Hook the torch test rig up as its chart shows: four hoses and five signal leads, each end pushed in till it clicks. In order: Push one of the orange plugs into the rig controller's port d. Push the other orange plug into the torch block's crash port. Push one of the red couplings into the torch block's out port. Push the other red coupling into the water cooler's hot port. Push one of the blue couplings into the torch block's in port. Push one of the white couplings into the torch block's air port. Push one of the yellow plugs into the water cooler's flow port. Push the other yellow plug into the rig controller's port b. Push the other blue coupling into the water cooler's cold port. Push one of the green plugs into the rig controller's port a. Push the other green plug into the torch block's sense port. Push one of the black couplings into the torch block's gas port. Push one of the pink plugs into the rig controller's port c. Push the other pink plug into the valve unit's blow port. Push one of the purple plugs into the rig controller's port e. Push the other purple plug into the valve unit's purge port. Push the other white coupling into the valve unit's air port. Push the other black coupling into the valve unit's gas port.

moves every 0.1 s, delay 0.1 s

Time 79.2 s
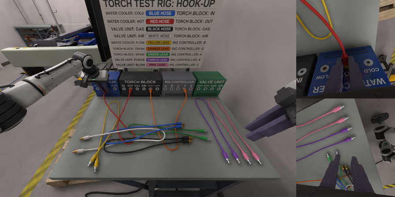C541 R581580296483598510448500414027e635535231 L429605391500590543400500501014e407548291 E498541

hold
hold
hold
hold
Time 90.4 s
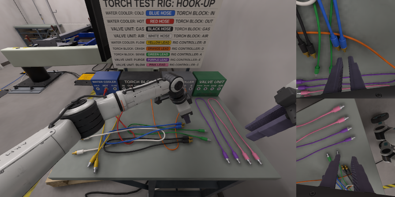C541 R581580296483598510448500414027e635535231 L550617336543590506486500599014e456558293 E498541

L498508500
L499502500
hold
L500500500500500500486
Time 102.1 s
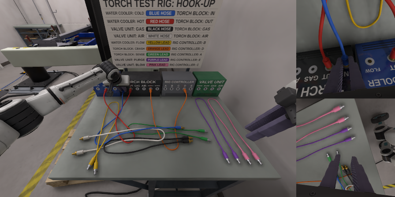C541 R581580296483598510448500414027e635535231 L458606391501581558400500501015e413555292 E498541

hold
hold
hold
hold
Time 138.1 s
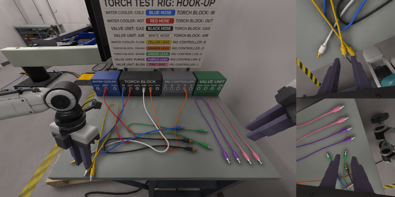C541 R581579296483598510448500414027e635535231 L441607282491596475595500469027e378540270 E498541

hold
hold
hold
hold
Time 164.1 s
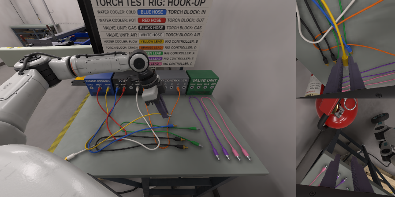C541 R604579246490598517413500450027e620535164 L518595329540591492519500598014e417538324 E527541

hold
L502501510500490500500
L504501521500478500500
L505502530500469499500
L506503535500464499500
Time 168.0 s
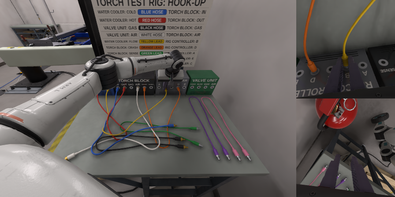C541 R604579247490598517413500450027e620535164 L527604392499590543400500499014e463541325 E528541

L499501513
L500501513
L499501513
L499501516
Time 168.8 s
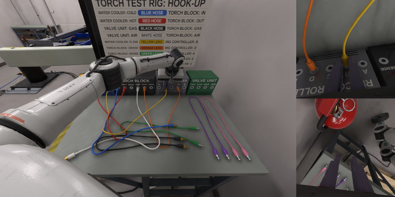C541 R604579246490598517413500450027e620535164 L527604393499591541400499498014e465541324 E528541

hold
hold
hold
L501503501
L501503499
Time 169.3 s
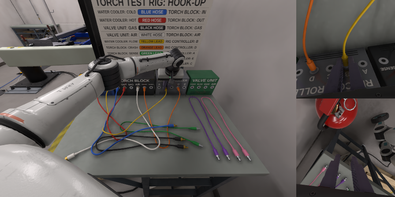C541 R604579247490598517413500450027e620535164 L527604393499591541400499499014e465541324 E528541

hold
L500502498
hold
hold
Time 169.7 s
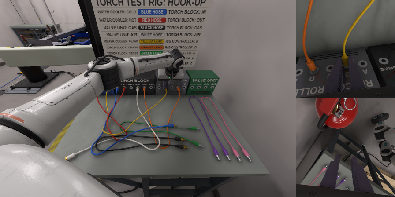C541 R604579246490598517413500450027e620535164 L527604393499591542400499499014e464541324 E528541

L500500500500500500500
hold
hold
hold
L500500500500500500513
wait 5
L500499499
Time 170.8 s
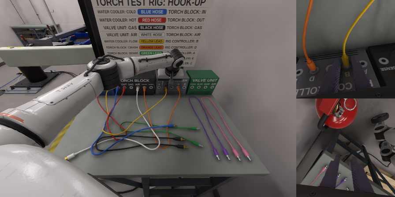C541 R604579246490598517413500450027e620535164 L527604393499591542400499499027e464541324 E528541

L500488492499500500500
L501474484499502500500
L502474470498514500500
L502484456496529501500
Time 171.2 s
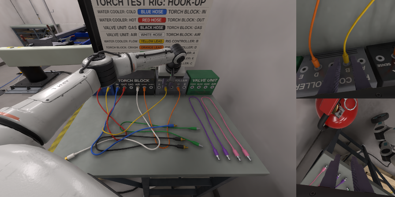C541 R604579247490598517413500450027e620535164 L528596386503591541400500508027e458537326 E528541

L500495449495539502500e456499506
Re500498499 L501501444494546502500e459501503
L503506441494550503500e467504501
L503508439494551504500e478505500
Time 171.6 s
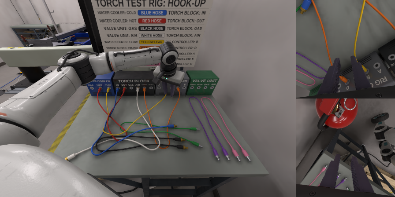C541 R604579247490598517413500450027e620535164 L528596365520594529420499559027e444538328 E528541

L503512439495547505500
L503520438497542505500
L502524445498533504500
L501522459498523503500
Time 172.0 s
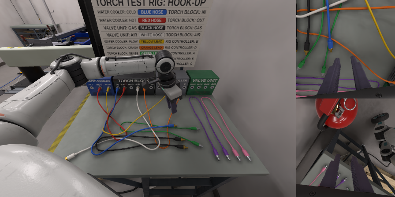C541 R604579246490598517413500450027e620535164 L529603337526596507478499598027e437542328 E528541

L501514476498513502500
L501506490
hold
hold
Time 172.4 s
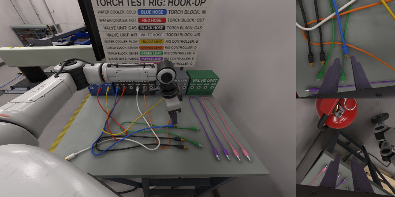C541 R604579246490598517413500450027e620535164 L529607330524597502490500599027e438544327 E528541

L500502500500499500493
L499515501500497500500
L499529503500495500500
L498530503500496500500
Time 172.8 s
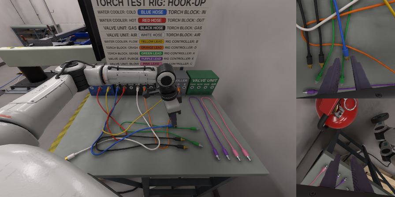C541 R604579247490598517413500450027e620535164 L529611331524597503487500599023e437545327 E528541

L497522501e496507499
L498511500
hold
L499501499500499500500
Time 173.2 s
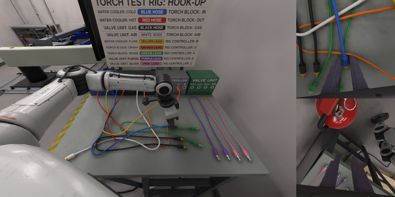C541 R604579246490598517413500450027e620535164 L528619331524597504484500599020e437548327 E528541

L499500499500499500480
hold
L500500500
hold
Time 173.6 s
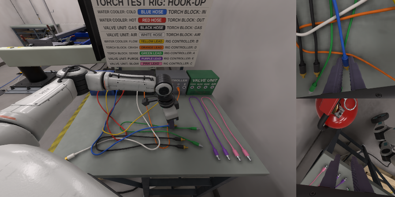C541 R604579246490598517413500450027e620535164 L528619331524597504484500599014e437548327 E528541

hold
hold
L500497500
L499482500
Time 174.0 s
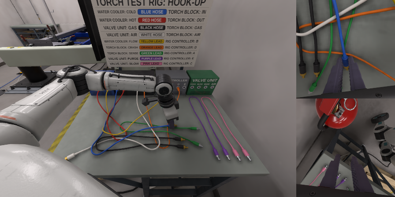C541 R604579246490598517413500450027e620535164 L528618331524597504484500599014e437548327 E528541

L496466501500499500500
L478463508500493499500
L458468514500487498500
L445478519500483498500e446488489
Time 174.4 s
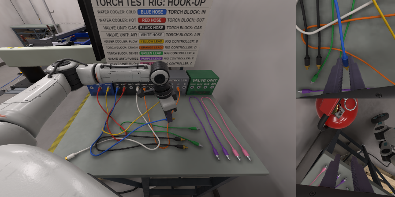C541 R604579246490598517413500450027e620535164 L521606333525597507476499597014e432544327 E528541

Re500500500 L439486521500481498500e443490483
L438490522500480499500
L437490522501480499500
L437493521501481499500
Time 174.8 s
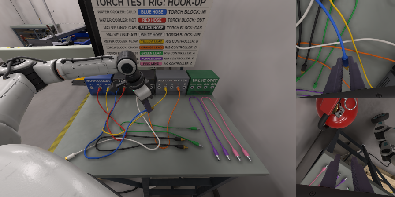C541 R604578247490598517413500450027e620535164 L495599343526596515450500587014e408540320 E528541

L437493522501481498500
L436495522501480499500
L436496522502480499500
L437497522502480499500
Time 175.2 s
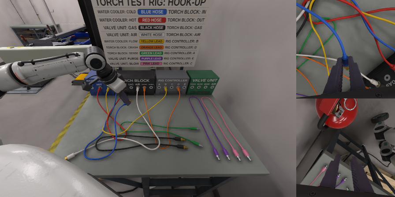C541 R604579246490598517413500450027e620535164 L468596352523594524427501568014e387539305 E528541

L437499522502480499500
L437501522502480499500
L437502522503480500500
L436503522503480500500
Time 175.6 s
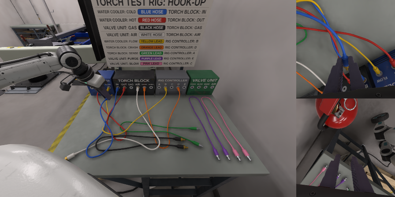C541 R604579246490598517413500450027e620535164 L440596362516593533410501543014e375538290 E528541

L437504522503480500500e489499479
L438505522502480500500e492501485
L442506524502481500500e496501492
L459509529502485500500
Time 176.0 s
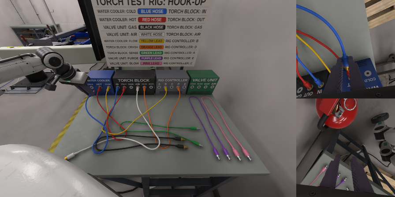C541 R604578246490598517413500450027e620535164 L413598372506592539401500514014e371537281 E528541

L477513532502490501500
L492515531501494501500
L499512525
L501507514501499500500
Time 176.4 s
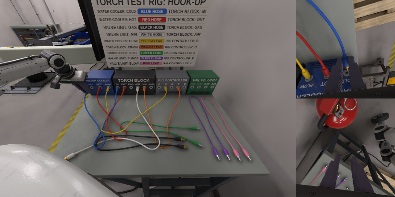C541 R604578246490598517413500450027e620535164 L404604385500591541400500500014e375538289 E528541

L501502505
hold
hold
hold
hold
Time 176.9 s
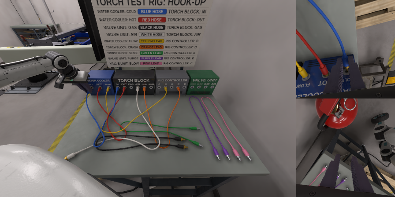C541 R604578246490598517413500450027e620535164 L404604387500591542400500500014e375538290 E528541

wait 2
L500500501
L502500502
L503500504
L501500505
L500500506
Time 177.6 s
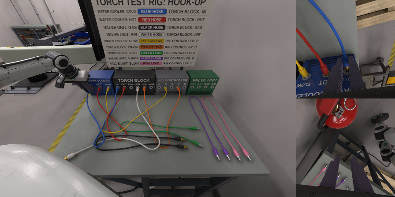C541 R604578246490598517413500450027e620535164 L405604388500591541400500500014e376539291 E528541

L500499507
L500499509
L500499512
L500500514
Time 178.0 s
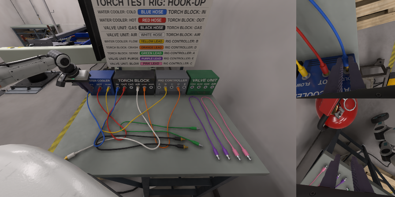C541 R604578247490598518413500450027e620535164 L405604389500592539400500500014e377539293 E528541

L500500516503500500500
L500502502500500500500
hold
hold
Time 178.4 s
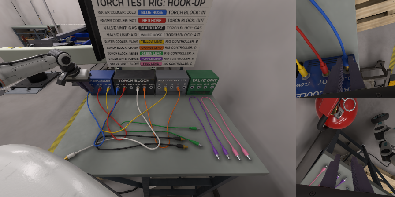C541 R604578247490598518413500450027e620535164 L405604389500593537400500500014e378539294 E528541

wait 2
R500500501 L500500502
hold
L500500501
L500500499
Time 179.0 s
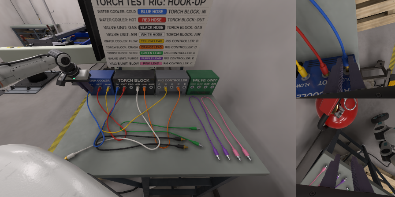C541 R604578247490598517413500450027e620535164 L405605388500593538400500500014e377539293 E528541

hold
hold
L500500499
hold
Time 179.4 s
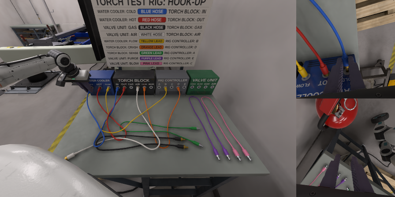C541 R604578247490598517413500450027e620535164 L405605388500592538400500500014e377539292 E528541

hold
hold
L499499498501500500500
L498498496503500500500
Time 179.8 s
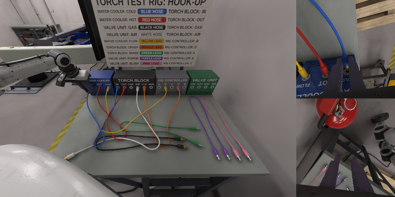C541 R604578247490598517413500450027e620535164 L405605388500592538400500500014e376539292 E528541

L498498497
hold
hold
hold
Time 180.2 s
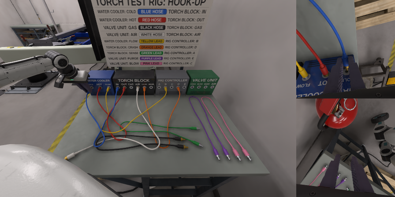C541 R604578247490598517413500450027e620535164 L404604387500591541400500500014e375538290 E528541

hold
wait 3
L501500501
L502500502
L502500504499500500500
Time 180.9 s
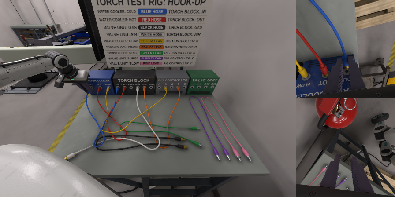C541 R604578247490598517413500450027e620535164 L404604387500591541400500500014e376538290 E528541

L502500505
L501500505
L500500505
L500501507
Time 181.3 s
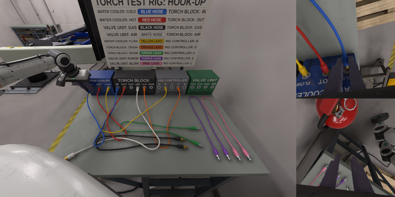C541 R604578247490598517413500450027e620535164 L405604389500592539400500500014e377539292 E528541

L500501509
L500502510
L500502509
L500502509
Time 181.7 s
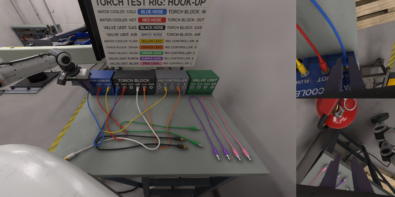C541 R604578247490598517413500450027e620535164 L405604391500592539400500500014e378539294 E528541

L500502511
L500502512
L500503513
L500503513
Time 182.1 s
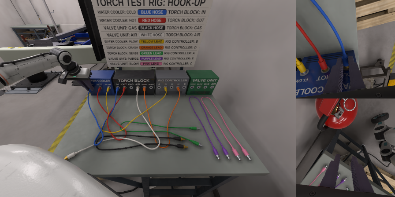C541 R604578247490598518413500450027e620535164 L405604392500592538400500500014e379539296 E528541

L500503514
L500503516
L500503503500500500500
hold
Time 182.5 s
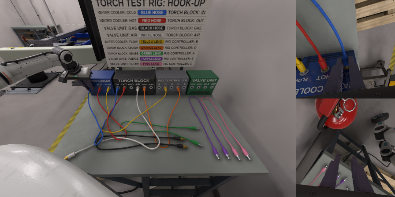C541 R604578247490598518413500450027e620535164 L405604392500593536400500500014e380540297 E528541

hold
L500503503
hold
hold
L500503501
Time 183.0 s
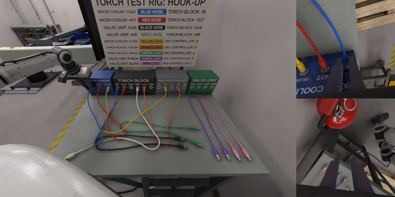C541 R604578247490598517413500450027e620535164 L405603392500593537400500500014e380539297 E528541

L500503499
hold
hold
L500500500500500500500
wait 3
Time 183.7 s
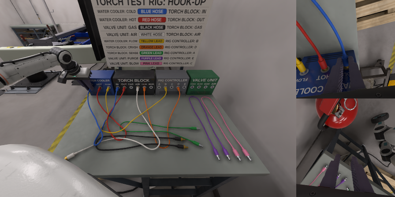C541 R604578247490598517413500450027e620535164 L405603392500593538400500500014e379539296 E528541

L500500500500500500513
hold
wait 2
L500499499
L500488494499500500500
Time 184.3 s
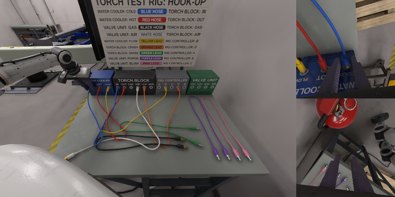C541 R604578247490598517413500450027e620535164 L405603392500593538400500500027e379539296 E528541

L501475487499501500500
L518474480499507500500
L539482476499514500500
L554491475499519500500
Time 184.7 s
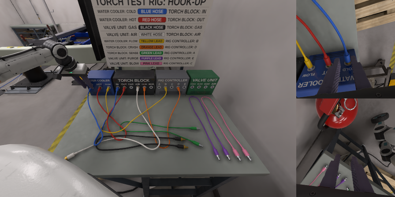C541 R604578247490598517413500450027e620535164 L408596386502593537400500504027e377538293 E528541

L561499475499521500500
L563502475499522500500
L563503476499522500500
L562503476499522500500
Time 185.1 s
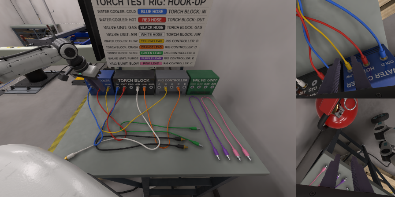C541 R604578247490598517413500450027e620535164 L433593375512593534406500534027e378538294 E528541

L563503475499523500500
L563502475499523500500e518501522
L562502476499522500500e522500525
L562502476499522500500
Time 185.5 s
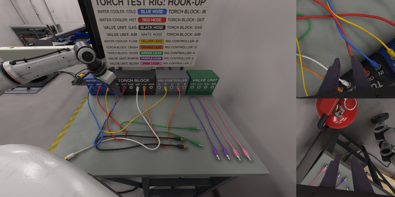C541 R604579247490598517413500450027e620535164 L463595363523594526425499566027e387540305 E528541

L562503476499522500500
L563502476500522499500
L563503475500522500500
L562504475499521500500e544503525
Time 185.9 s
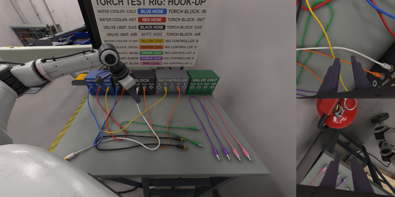C541 R604578247490598517413500450027e620535164 L487596354529594518447500585027e398541314 E528541

L562506476499519500500e545500522
L562508476500518500500
L562509476500517500500
L561511476500515500500
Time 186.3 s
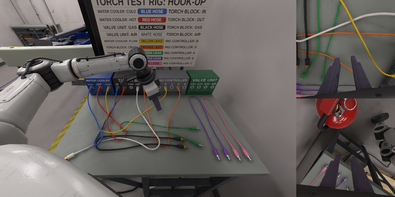C541 R604578247490598517413500450027e620535164 L517599342532595507478500598027e425543326 E528541

L561513477500513499500
L560514477501513499500
L559514477501512500500e557503498
L549512481500510500500
